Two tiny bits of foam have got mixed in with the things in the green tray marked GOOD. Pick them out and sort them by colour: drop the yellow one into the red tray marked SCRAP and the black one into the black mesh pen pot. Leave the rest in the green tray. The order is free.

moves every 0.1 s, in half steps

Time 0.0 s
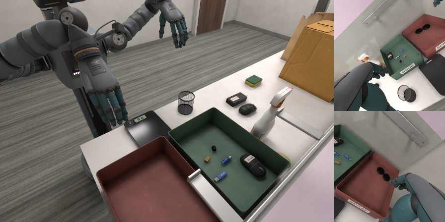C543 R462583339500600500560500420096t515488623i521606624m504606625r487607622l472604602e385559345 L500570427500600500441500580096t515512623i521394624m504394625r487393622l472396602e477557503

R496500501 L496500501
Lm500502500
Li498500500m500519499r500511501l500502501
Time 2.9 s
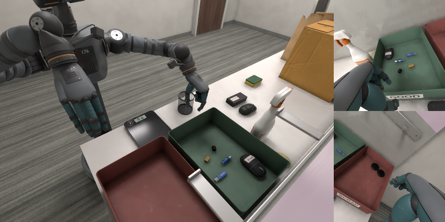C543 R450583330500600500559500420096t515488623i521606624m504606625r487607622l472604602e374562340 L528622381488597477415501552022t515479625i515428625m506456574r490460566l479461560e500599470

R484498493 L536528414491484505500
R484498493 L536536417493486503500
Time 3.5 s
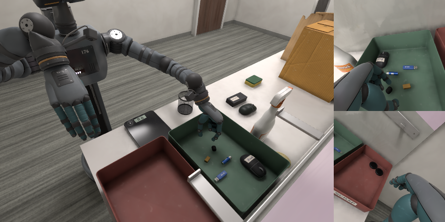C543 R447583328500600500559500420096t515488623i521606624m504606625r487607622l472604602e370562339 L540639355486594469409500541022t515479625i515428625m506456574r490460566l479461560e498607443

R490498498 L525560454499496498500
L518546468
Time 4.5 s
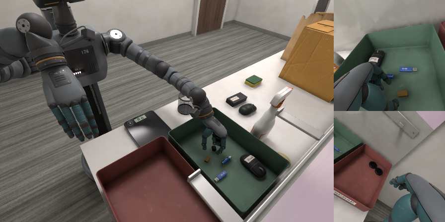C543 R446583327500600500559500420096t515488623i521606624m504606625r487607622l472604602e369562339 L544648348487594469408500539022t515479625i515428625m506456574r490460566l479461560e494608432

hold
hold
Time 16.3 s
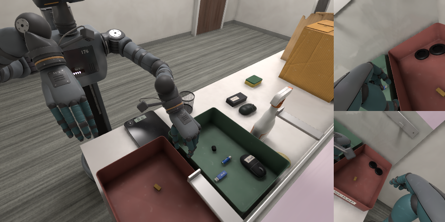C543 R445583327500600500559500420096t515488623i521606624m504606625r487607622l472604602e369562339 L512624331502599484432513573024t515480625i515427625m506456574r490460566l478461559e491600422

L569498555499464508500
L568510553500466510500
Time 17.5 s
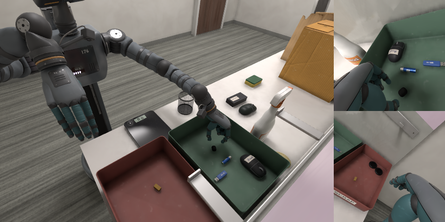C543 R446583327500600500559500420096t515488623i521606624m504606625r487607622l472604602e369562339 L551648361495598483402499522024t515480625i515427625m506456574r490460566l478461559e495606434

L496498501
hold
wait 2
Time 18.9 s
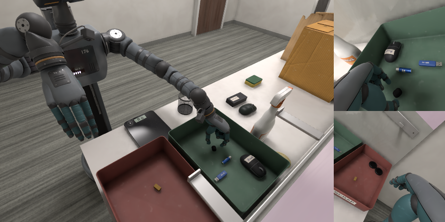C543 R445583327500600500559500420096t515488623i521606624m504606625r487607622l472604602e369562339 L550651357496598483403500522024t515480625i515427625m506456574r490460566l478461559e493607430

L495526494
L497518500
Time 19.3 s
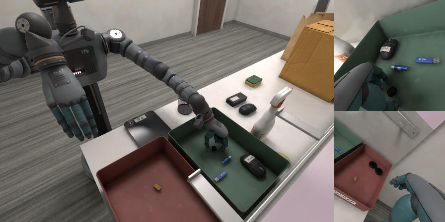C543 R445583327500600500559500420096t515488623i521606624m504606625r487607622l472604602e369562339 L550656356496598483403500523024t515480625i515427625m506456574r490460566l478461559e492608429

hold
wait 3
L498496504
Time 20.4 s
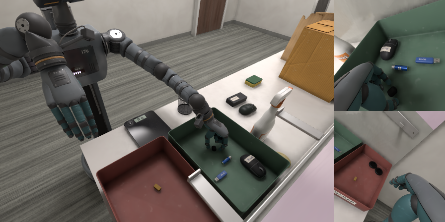C543 R445583327500600500559500420096t515488623i521606624m504606625r487607622l472604602e369562339 L550655356496598483403500523018t515476625i515430625m506456574r490460566l478461559e492608429

Lt500495500i500505500
Lt500495500
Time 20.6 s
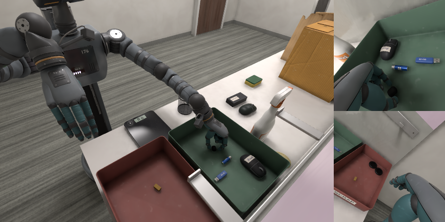C543 R445583327500600500559500420096t515488623i521606624m504606625r487607622l472604602e369562339 L550655356496598483403500523015t515474625i515431625m506456574r490460566l478461559e492608429

Lt500495500i500505500
Lt500495500i500505500
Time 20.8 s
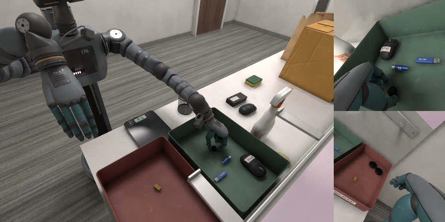C543 R445583327500600500559500420096t515488623i521606624m504606625r487607622l472604602e369562339 L550655356496598483403500523011t515471625i515434625m506456574r490460566l478461559e492608429

Lt500495500i500505500
Lt500495500i501505500
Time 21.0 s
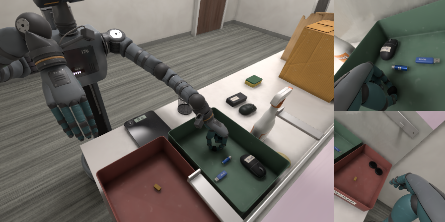C543 R445583327500600500559500420096t515488623i521606624m504606625r487607622l472604602e369562339 L550655356496598483403500523006t515467625i515437626m506456574r490460566l478461559e492608429

Lt500494500i501506500
Lt500494500i501506500
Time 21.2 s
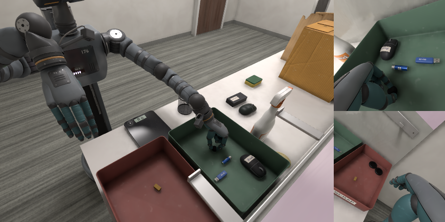C543 R445583327500600500559500420096t515488623i521606624m504606625r487607622l472604602e369562339 L550655356496598483403500523003t515465625i516439626m506456574r490460566l478461559e492608429

Lt500493499i500506499
Lt500492499i501507499
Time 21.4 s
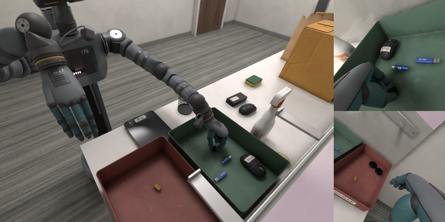C543 R445583327500600500559500420096t515488623i521606624m504606625r487607622l472604602e369562339 L550655356496598483403500523000t515463625i516441626m506456574r490460566l478461559e492608429

Lt500491499i501507499
Li501507499
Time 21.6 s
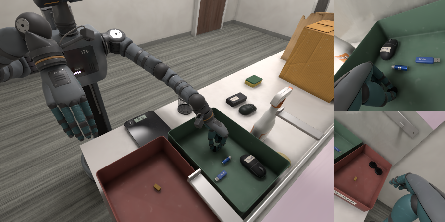C543 R445583327500600500559500420096t515488623i521606624m504606625r487607622l472604602e369562339 L550655356496598483403500523000t514461626i516442626m506456574r490460566l478461559e492608429

Lt501493498i501506498
Lt501490497i501510497m500500497r500500498l501500498
L497500503r500500497
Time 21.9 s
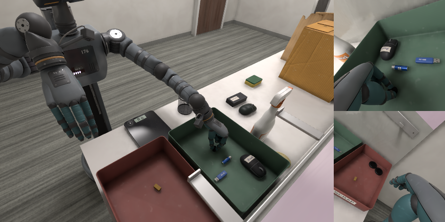C543 R445583327500600500559500420096t515488623i521606624m504606625r487607622l472604602e369562339 L550655356496598483403500523000t514460626i516443626m506456574r491460565l479461559e492608429

L497494503m500500497l501500497
L497484503t502490497m500500497r500500497
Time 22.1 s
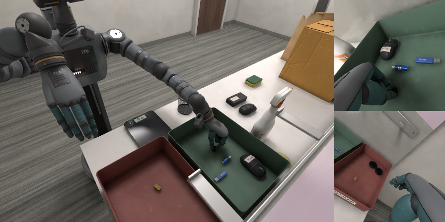C543 R445583327500600500559500420096t515488623i521606624m504606625r487607622l472604602e369562339 L550655356496598483403500523000t514460626i516443626m506456571r491460563l479461557e492608429

L497468503m500500497r500500497l500500498
L497456503m500500497l500500498
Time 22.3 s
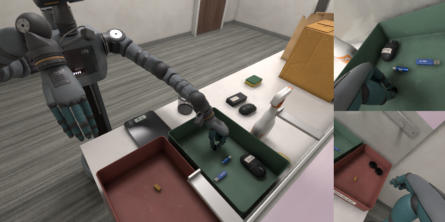C543 R445583327500600500559500420096t515488623i521606624m504606625r487607622l472604602e369562339 L550652356496598483403500523000t514460625i516443627m506456569r491460562l479461556e493607430

L497456503m500500497r499499498
L496464501l500499498
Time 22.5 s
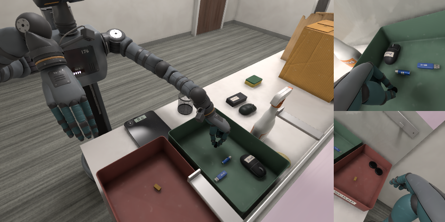C543 R445583327500600500559500420096t515488623i521606624m504606625r487607622l472604602e369562339 L550647357496598483403500523000t514460625i516443627m506456568r490460560l479460555e494605430

L496474501
Lr500499499
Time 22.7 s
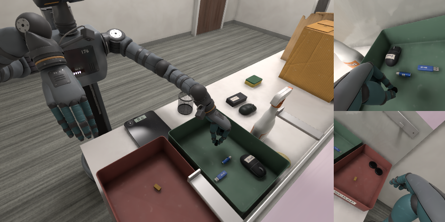C543 R445583327500600500559500420096t515488623i521606624m504606625r487607622l472604602e369562339 L550644356496598483403500523000t514460625i516443627m506456567r490459560l479460554e494604430

hold
hold
hold
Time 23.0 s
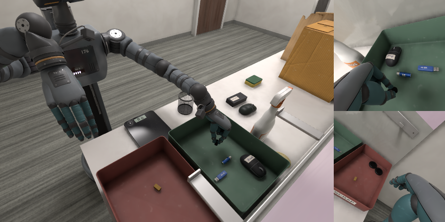C543 R445583327500600500559500420096t515488623i521606624m504606625r487607622l472604602e369562339 L550644356496598483403500523000t514460625i516443627m506456567r490459559l479459553e494604430

hold
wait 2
L493480511
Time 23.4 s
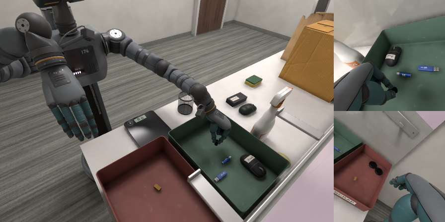C543 R445583327500600500559500420096t515488623i521606624m504606625r487607622l472604602e369562339 L550644357496598483403500523000t514460625i516443627m506456567r490459559l479459553e494604430

L489456522502502499500
L481440541503508497500
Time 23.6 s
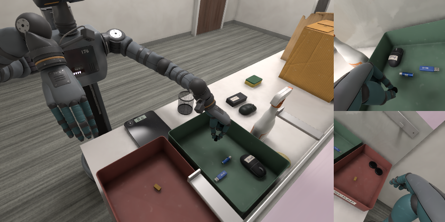C543 R445583327500600500559500420096t515488623i521606624m504606625r487607622l472604602e369562339 L548638359496599483403501524000t514460625i516443627m506456567r490459559l479460553e495604433

L474434557504516499500e525488560
L468444572506522498500e526488574
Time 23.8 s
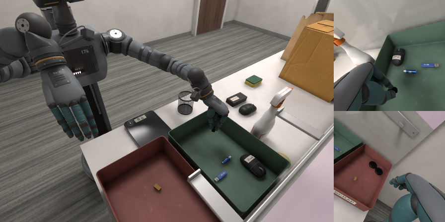C543 R445583327500600500559500420096t515488623i521606624m504606625r487607622l472604602e369562339 L546631366496599485405501531000t514460625i516443627m506456567r490459559l479460553e498603440

L463456581507524497500e521490583
L460470588509526498500
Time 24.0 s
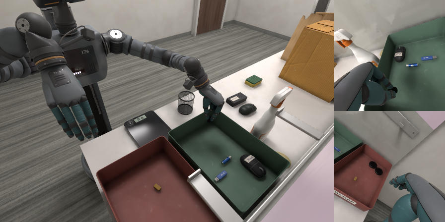C543 R445583327500600500559500420096t515488623i521606624m504606625r487607622l472604602e369562339 L541627376497599489408502540000t514460625i516443627m506456567r490459559l479460553e501602450

L460482591510528497500
L459492592510530497500
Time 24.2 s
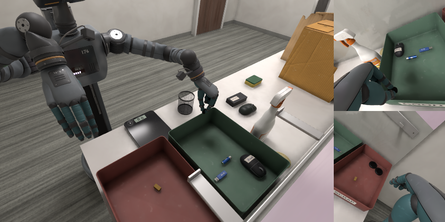C543 R445583327500600500559500420096t515488623i521606624m504606625r487607622l472604602e369562339 L537626386498600493413502549000t514460625i516443627m506456567r490459559l479460553e501601461

L459498592509530498500
L460500594507526497500
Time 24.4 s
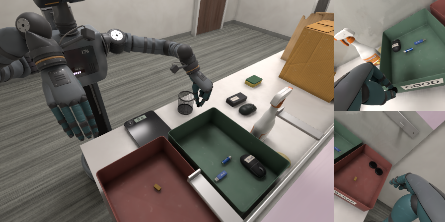C543 R446583327500600500559500420096t515488623i521606624m504606625r487607622l472604602e369562339 L533626396499600496419501558000t514460625i516443627m506456567r490459559l479460553e500599473

L460502594507524497500
L459506589506520498500
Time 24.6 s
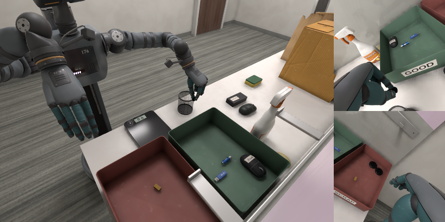C543 R446583327500600500559500420096t515488623i521606624m504606625r487607622l472604602e369562339 L529626407500600499424501565000t514460625i516443627m506456567r490459559l479460553e497592486

L461508583504514499500
L469510566503508500500
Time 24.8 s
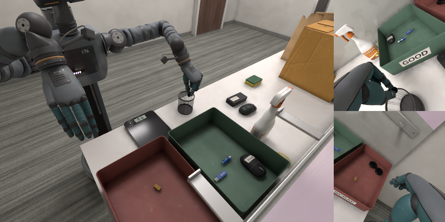C543 R445583327500600500559500420096t515488623i521606624m504606625r487607622l472604602e369563339 L525627415501600500427501568000t514460625i516443627m506456567r490459559l479460553e491581496

L478508546
L489506524
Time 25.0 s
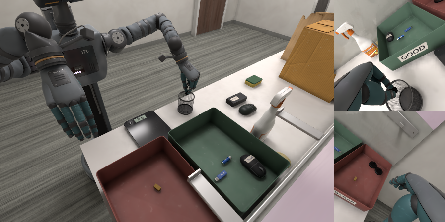C543 R445583327500600500559500420096t515488623i521606624m504606625r487607622l472604602e369563339 L523628419500600500427500569000t514460625i516443627m506456567r490459559l479460553e487574500

L496502508
hold
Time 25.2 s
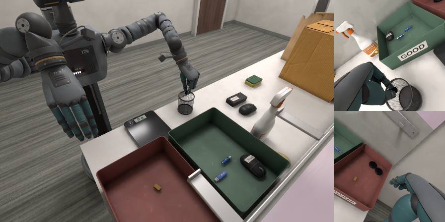C543 R446583327500600500559500420096t515488623i521606624m504606625r487607622l472604602e369563339 L523628420500600500427500569000t514460625i516443627m506456567r490459559l479460553e486572501

hold
hold
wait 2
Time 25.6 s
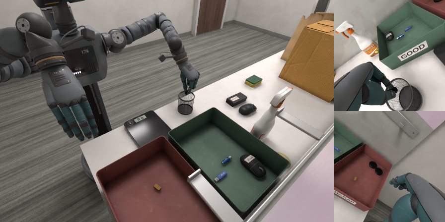C543 R445583327500600500559500420096t515488623i521606624m504606625r487607622l472604602e369563339 L523628420500600500427500569000t514460625i516443627m506456567r490459559l479460553e486572501

L499498498
hold
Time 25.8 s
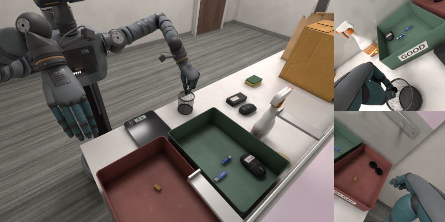C543 R445583327500600500559500420096t515488623i521606624m504606625r487607622l472604602e369563339 L523628419500600500427500569000t514460625i516443627m506456567r490459559l479460553e486573501

hold
hold
L497510503t501493498i501508498l500500501
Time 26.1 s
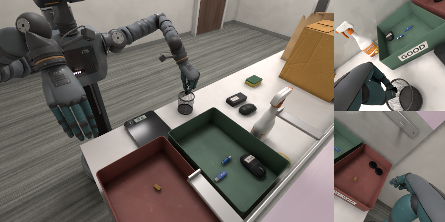C543 R446583327500600500559500420096t515488623i521606624m504606625r487607622l472604602e369563339 L523628419500600500427500569000t514460625i516443627m506456567r490459559l479460553e486573501

L497522503t501502499i500500499m500500502r500500502l500500502
L498526501t501512499i499491499m500500505r500502504l500500503
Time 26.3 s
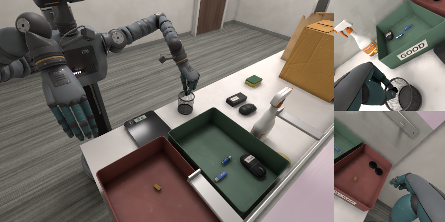C543 R445583327500600500559500420096t515488623i521606624m504606625r487607622l472604602e369563339 L523631420500600500427500569000t514461625i516443627m506456567r490459559l478460554e487573501

L498522501t501515499i499488499m500500504r500501506l500500503
L498510501t501514499i500488499l500500503
